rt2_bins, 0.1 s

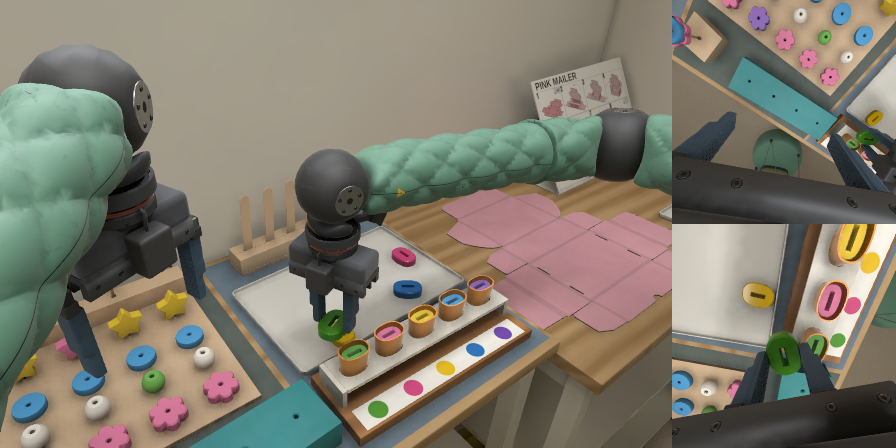R 801 -111 117, 0 0 -100, -100 -5 0, 38. L 858 125 273, 0 0 -100, 0 -100 0, 110. Camera 519 324 601, 45 -71 -54, -85 -53 -1

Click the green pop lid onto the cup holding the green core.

0 123 130 129 128 128 114 191 128 128 128 128 128 128 0
